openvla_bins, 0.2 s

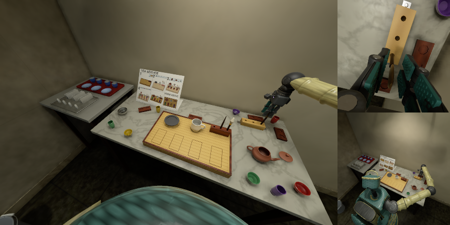R 665 0 757, 0 74 67, 38 -62 69, 26. Base. Camera 654, 0 -74 -67

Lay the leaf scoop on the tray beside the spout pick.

128 134 134 128 128 128 60 128 128 128
